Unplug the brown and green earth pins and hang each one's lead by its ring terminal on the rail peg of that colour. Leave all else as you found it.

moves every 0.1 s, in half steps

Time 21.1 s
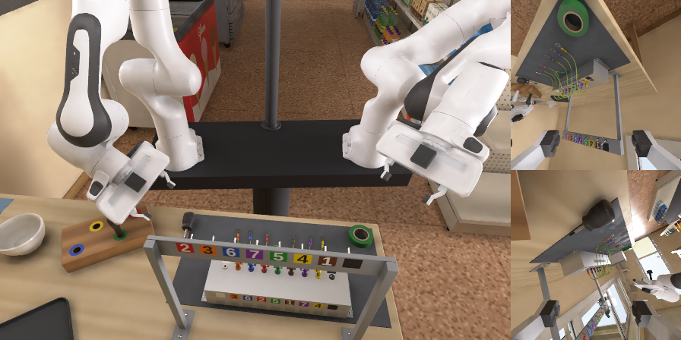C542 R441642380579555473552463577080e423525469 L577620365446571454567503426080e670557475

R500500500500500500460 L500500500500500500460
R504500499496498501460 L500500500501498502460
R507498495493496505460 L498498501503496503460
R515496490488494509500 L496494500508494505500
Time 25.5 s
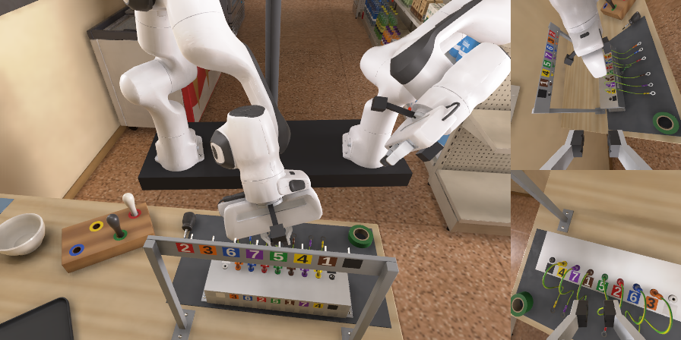C542 R512641346521589459403514481017e452536447 L564602367429556458510568573026e663550477

R531510492497472520500 L496500501515486516500
R528508494497476516500 L496500501513488512500
R524506495499480513500 L498500501512490510500
R516502496499486509500 L499500503509492507500
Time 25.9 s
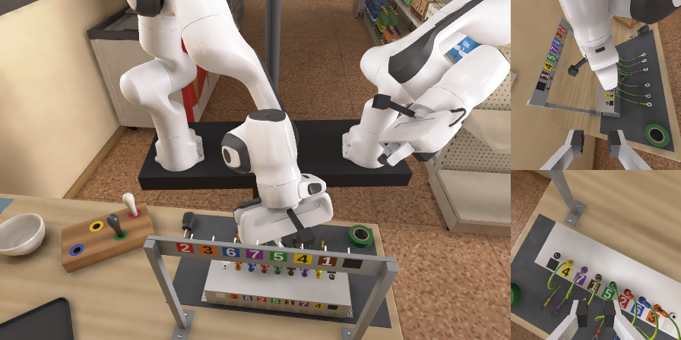C542 R518643345517590461407501464017e456539445 L563602367428554457497560580026e663550476

R510502498500492504500 L500500500504496505500
R504502500499496503500 L498500501501498504500
hold
hold
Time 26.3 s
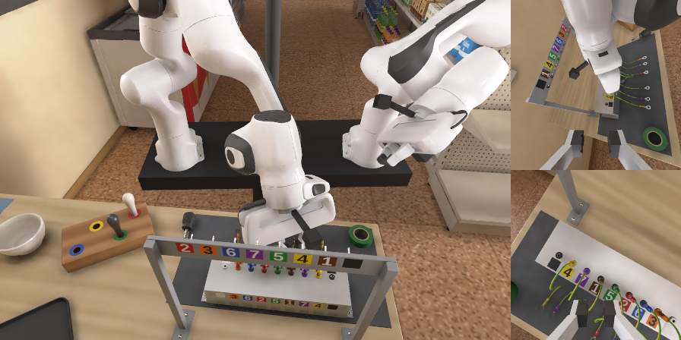C542 R519643344516591461408500461017e456539445 L563602367427553456495559580026e664550476

hold
hold
R500508494
R500520487
R498538484 L502500499
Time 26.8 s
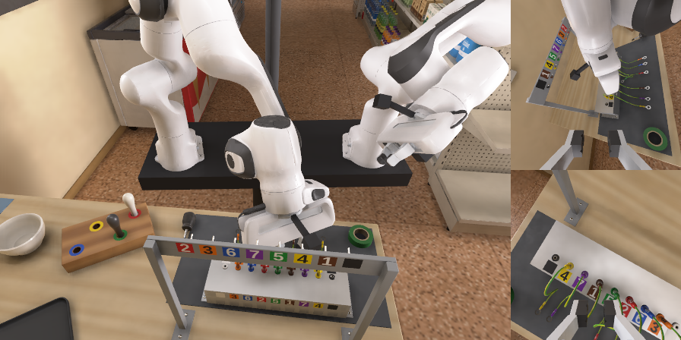C542 R519646343516591461408500461017e457541443 L563602367427553456495559580026e664550476

R499546481
R498548484500498500500
R498540488
R500526496
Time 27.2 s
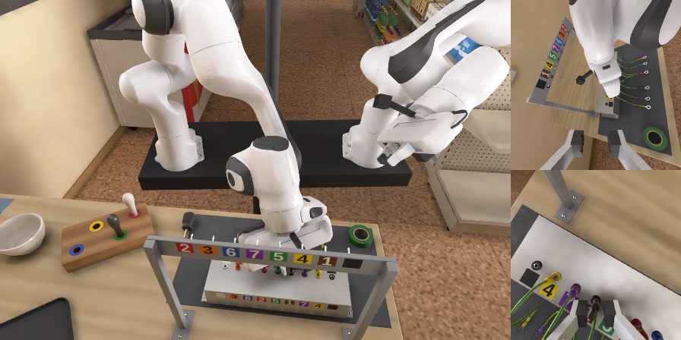C542 R519656340516591461408500460017e461546437 L563602367427553456495559580026e664550476

R501516497 L500500500
R499510498
hold
hold
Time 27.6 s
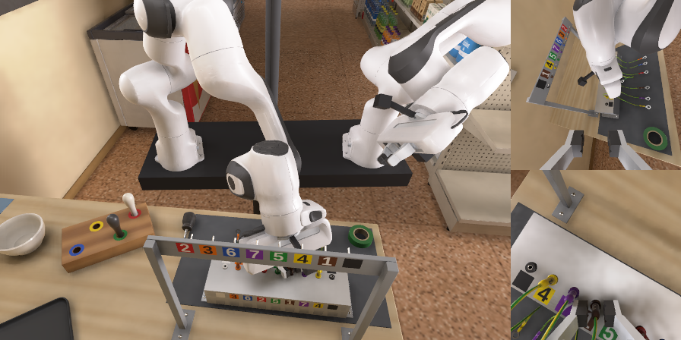C542 R518657339517591461408500460017e461547436 L563602367427553456495559580026e664550476

R500498500500500500483
hold
hold
hold
hold
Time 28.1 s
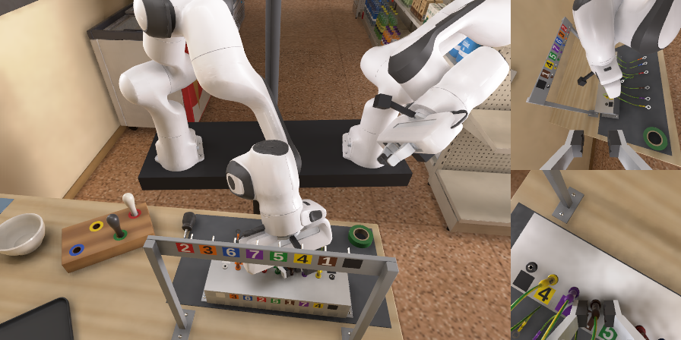C542 R518657339516591461408500460017e461547436 L563602367427553456495559580026e664550476

hold
hold
hold
hold
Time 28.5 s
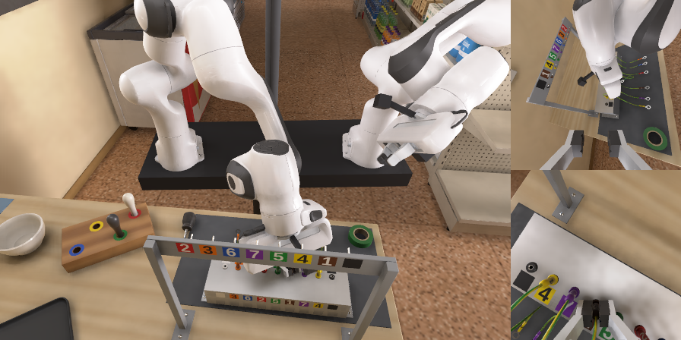C542 R519657339516591461408499460007e462547436 L563602367427553456495559580026e664550476

hold
R500496500 L498500501
R500490500 L496500501503500501500
R500482500 L494498500503498503500
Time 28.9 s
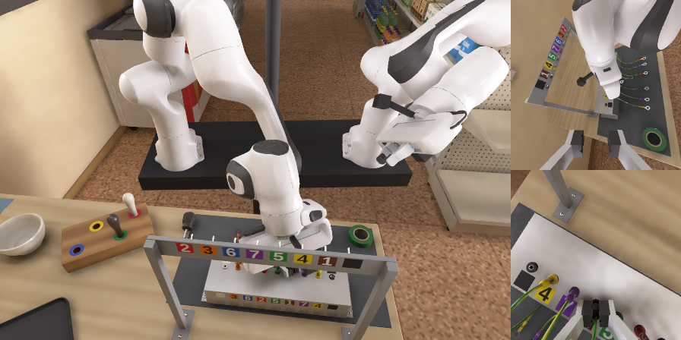C542 R519657339516591461408500460007e461547436 L563602367427553457494558581026e664550476

R500470500 L492498501504498505500
R499456503499502498500 L489498504507498508500
R500448504501504497500 L486498503510496509500
R500436511504512499500 L480498503511494511500
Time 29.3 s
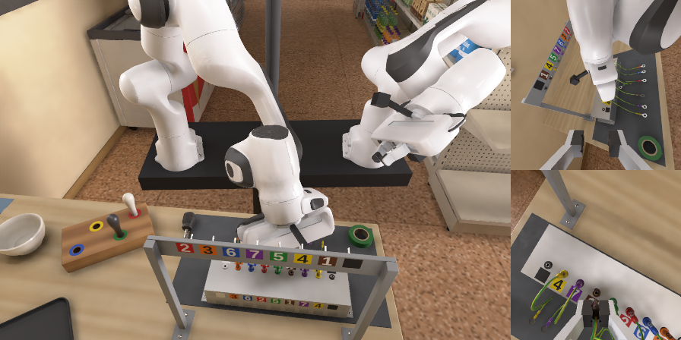C542 R518647340517591461407501463007e458543440 L560601368425551458489553584026e664551474

R500418517503522497500 L474498505514494514500
R503404525504528494500 L475496507515494518500
R501402525504532494500 L474496505515496518500
R498400524504534494500 L472498506516496515500
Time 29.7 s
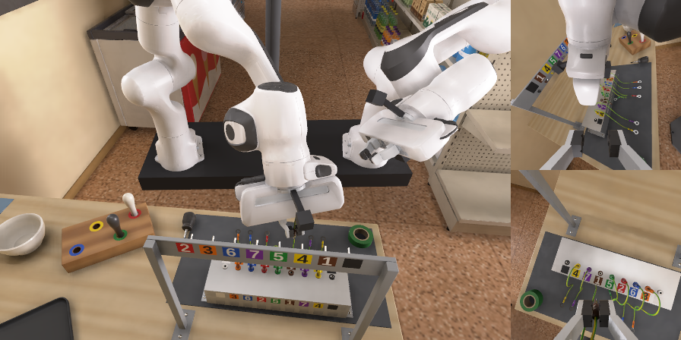C542 R518626345512591460401506485007e452535450 L554601369420546460479541589026e666553469

R499400526504532494500 L472496506516494515500
R498400529506532493500 L472496506519494516500
R498402529506532493500 L472498506520496518500
R499404530504534494500 L470496505519496516500
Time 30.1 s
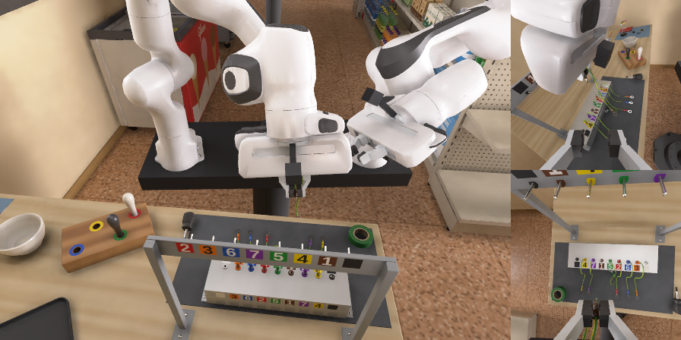C542 R518605351507592460401512510007e443529459 L548600371416540464471524593026e667556463

R497406531504534492500 L470496505519496516500
R496406534504536492500 L471496507522496518500
R496408536504536492500 L471498507522496518500
R498416535502532495500 L471496507519498516500
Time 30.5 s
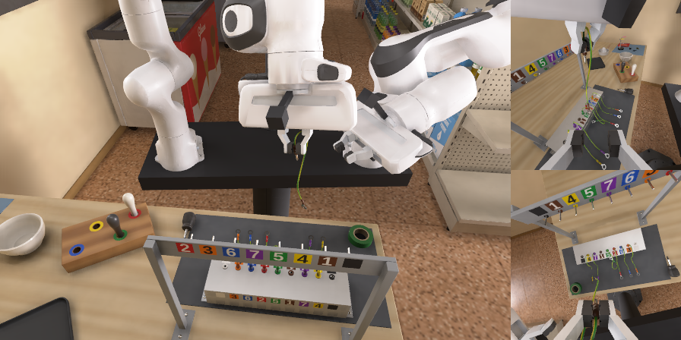C542 R517584359502592461409518537007e435527465 L541599372412535467466504594026e668560456

R496422529502530495500 L474496505518498515500
R498438522502526495500 L482498504517498511500
R497452520501518497500 L482498504512500508500
R499468513501512497500 L488498502507500506500
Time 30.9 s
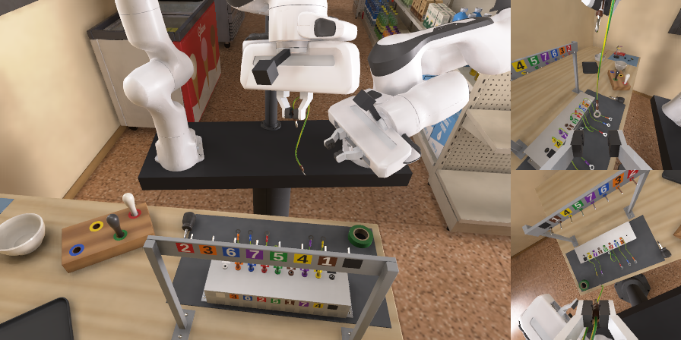C542 R516571363499592462417520552007e431526468 L537599373410531470466491594026e668564450

R500482506501508497500 L496500500503500503500
R501494502 L498500501
R501496502
hold
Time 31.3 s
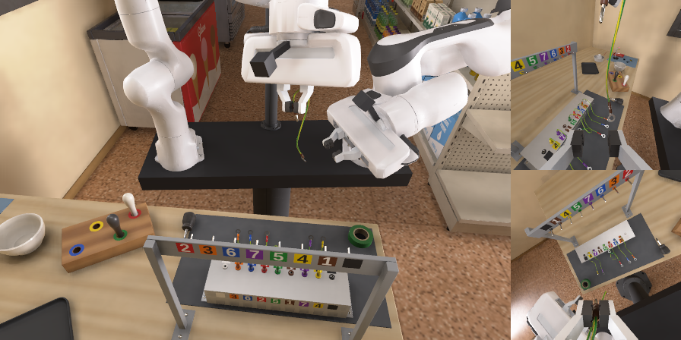C542 R516570364498593462418521554007e431526468 L536598373410531470466490593026e668564449

hold
hold
hold
hold
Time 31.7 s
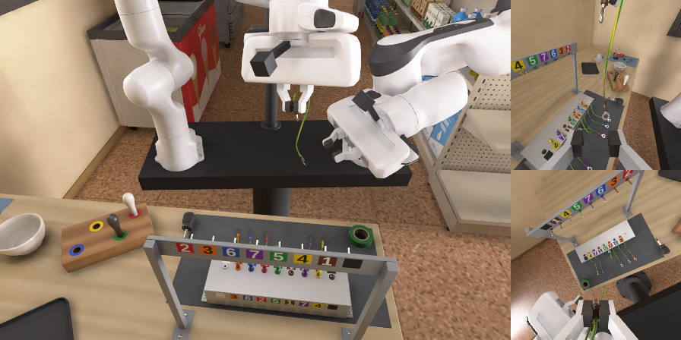C542 R516570364498593462418521554007e431526468 L536598373410531470466490594026e668564449

hold
hold
hold
hold
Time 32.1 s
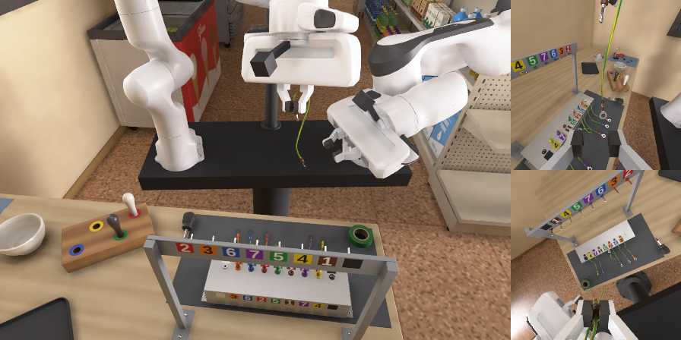C542 R516570364498593462418521554007e431526468 L536598373410531470466490594026e668564449

hold
hold
hold
hold
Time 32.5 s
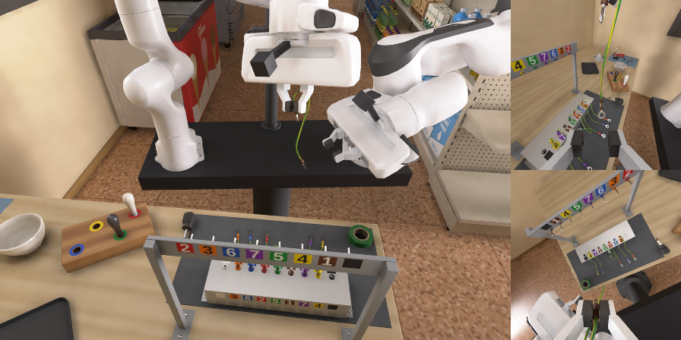C542 R516570364498593462418521554007e431526468 L536598373410531470466490594026e668564449

hold
hold
hold
hold
